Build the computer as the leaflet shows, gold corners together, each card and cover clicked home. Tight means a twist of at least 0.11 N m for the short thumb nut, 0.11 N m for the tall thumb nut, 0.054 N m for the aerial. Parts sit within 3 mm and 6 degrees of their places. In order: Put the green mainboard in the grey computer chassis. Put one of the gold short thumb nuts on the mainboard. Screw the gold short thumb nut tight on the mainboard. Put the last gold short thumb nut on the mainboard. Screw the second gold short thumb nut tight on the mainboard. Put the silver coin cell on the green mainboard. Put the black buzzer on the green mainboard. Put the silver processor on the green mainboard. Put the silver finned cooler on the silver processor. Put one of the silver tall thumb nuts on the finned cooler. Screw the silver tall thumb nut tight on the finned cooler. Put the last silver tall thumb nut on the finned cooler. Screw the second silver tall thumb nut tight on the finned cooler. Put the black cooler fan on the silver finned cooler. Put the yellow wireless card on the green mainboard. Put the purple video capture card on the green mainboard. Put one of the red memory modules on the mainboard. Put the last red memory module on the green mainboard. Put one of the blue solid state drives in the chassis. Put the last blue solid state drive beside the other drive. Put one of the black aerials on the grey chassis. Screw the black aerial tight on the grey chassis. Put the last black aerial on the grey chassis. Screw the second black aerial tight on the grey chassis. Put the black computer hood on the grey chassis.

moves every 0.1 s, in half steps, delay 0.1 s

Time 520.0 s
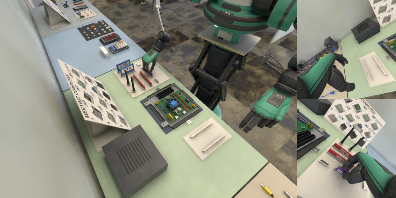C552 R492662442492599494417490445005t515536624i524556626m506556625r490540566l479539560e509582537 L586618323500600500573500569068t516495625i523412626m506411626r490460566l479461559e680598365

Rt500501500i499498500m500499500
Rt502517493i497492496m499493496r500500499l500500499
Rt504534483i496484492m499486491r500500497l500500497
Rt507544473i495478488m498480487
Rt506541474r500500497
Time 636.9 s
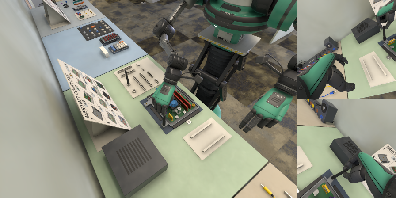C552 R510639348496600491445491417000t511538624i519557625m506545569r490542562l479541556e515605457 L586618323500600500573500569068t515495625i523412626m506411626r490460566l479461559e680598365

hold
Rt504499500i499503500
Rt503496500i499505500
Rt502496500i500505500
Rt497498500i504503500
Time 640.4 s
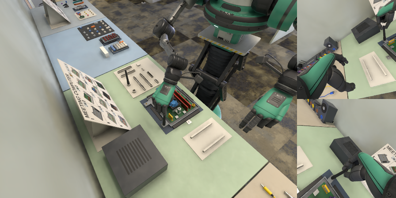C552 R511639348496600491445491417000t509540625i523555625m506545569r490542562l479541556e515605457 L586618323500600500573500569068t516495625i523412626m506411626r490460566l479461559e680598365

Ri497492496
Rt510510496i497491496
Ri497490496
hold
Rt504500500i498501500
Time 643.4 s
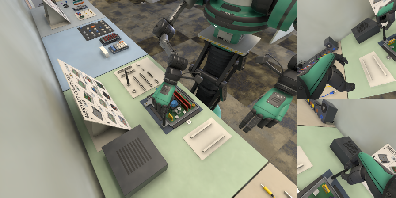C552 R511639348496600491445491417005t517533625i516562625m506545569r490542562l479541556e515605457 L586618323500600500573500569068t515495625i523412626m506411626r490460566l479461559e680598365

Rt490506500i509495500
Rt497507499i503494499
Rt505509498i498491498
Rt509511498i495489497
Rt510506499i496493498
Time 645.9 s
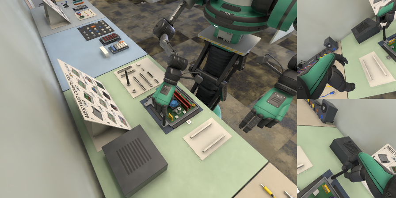C552 R511639348496600491445491417000t507541624i525554625m506545569r490542562l479541556e515605457 L586618323500600500573500569068t515495625i523412626m506411626r490460566l479461559e680598365

Ri497494498
Rt510507498
Rt510508497i497493496
Ri497492496
Rt510510496i497491496
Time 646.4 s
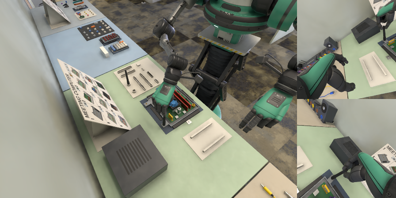C552 R510639348496600491445491417000t510539624i522556625m506545569r490542562l479541556e515605457 L586618323500600500573500569068t515495625i523412626m506411626r490460566l479461559e680598365

Ri497490496
hold
hold
Rt504498500i499502500
Rt504496499i499505500
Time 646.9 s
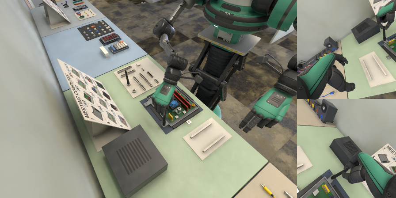C552 R510639348496600491445491417000t515537624i516557625m506545569r490542562l479541556e515605457 L585618323500600500573500569068t516495625i523412626m506411626r490460566l479461559e680598365

Rt502496500
Rt497498500i504503500
Rt490501500i508500500
Rt488504500i511496500
Rt492506500i508495500
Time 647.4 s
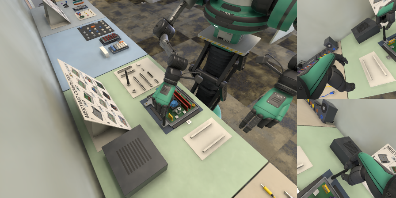C552 R511639348496600491445491417005t513533624i520562625m506545569r490542562l479541556e515605457 L586618323500600500573500569068t515495625i523412626m506411626r490460566l479461559e680598365

Rt499507499i502493499
Rt506510499i497491498
Rt509511498i495489497
Rt509507499i496493498
R500500500i496494498
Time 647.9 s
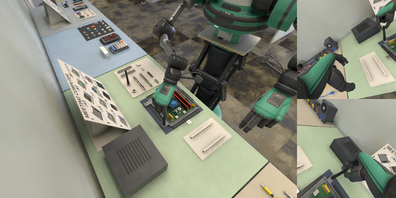C552 R511639348496600491445491417000t508541624i525554624m506545569r490542562l479541556e515605457 L586618323500600500573500569068t516495625i523412626m506411626r490460566l479461559e680598365

Rt509506498
Rt509507498i496493497
Rt510508497
Rt510510496i497492496
Ri497491496
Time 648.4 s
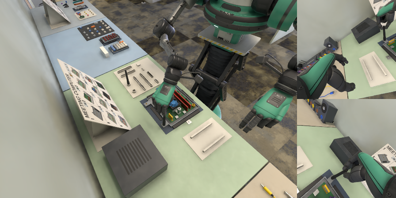C552 R511639348496600491445491417000t510539625i521556625m506545569r490542562l479541556e515605457 L586618323500600500573500569068t516495625i523412626m506411626r490460566l479461559e680598365

Ri498490496
Rt507512496
Rt504500500i499501500
Rt503497500i499504500
Rt502496500i499505500
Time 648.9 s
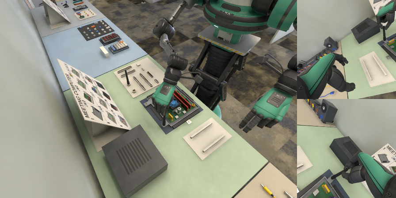C552 R510639348496600491445491417000t516537625i516558625m506545569r490542562l479541556e515605457 L586618323500600500573500569068t516495625i523412626m506411626r490460566l479461559e680598365

Rt499497500i502504500
Rt493499500i507501500
Rt489503500i510497500
Rt489506500i509495500
Rt495507499i504494499
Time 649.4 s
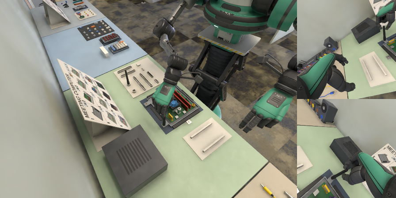C552 R511639348496600491445491417005t511534625i522561625m506545569r490542562l479541556e515605457 L586618323500600500573500569068t515495625i523412626m506411626r490460566l479461559e680598365

Rt503509498i499492498
Rt508510498i495489497
Rt510507499i495492498
hold
R500500500
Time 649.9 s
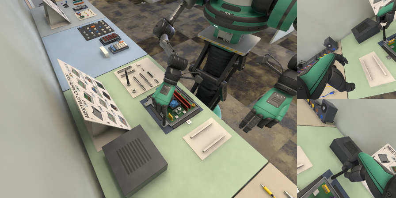C552 R510639348496600491445491417000t508541624i524554625m506545569r490542562l479541556e515605457 L586618323500600500573500569068t516495625i523412626m506411626r490460566l479461559e680598365

Rt509507498i497493497
Rt510508497
Ri496492496
Rt510510496
hold
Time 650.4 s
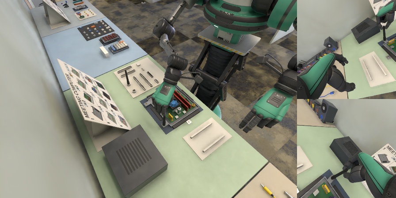C552 R510639348496600491445491417000t510539624i520556625m506545569r490542562l479541556e515605457 L586618323500600500573500569068t515495625i523412626m506411626r490460566l479461559e680598365

Rt508512496i499490496
Rt505500500i498501500
Rt504498500i498503500
Rt504496500i499505500
Rt501497500i500504500
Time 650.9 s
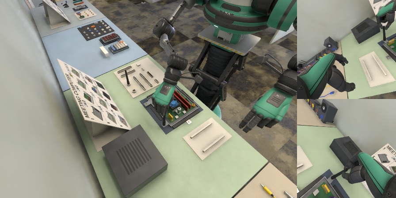C552 R510639348496600491445491417001t516536625i516559625m506545569r490542562l479541556e515605457 L586618323500600500573500569068t515495625i523412626m506411626r490460566l479461559e680598365

Rt495498500i505502500
Rt490502500i510498500
Rt489505500i511495500
Rt493506500i507494500
Rt500508499i500493499
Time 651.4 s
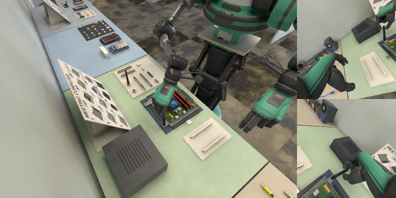C552 R511639348496600491445491417002t508535625i525560625m506545569r490542562l479541556e515605457 L586618323500600500573500569068t516495625i523412626m506411626r490460566l479461559e680598365

Rt506510498i495490497
Rt509510498i494489497
Rt509506499i496494498
Rt509506499
Rt510507498
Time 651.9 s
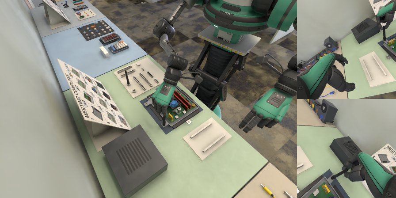C552 R511639348496600491445491417000t508541624i523554625m506545569r490542562l479541556e515605457 L586618323500600500573500569068t516495625i523412626m506411626r490460566l479461559e680598365

Rt510508497i497493497
Ri497492496
Rt509509496i496491496
Rt510510496
Rt510511496
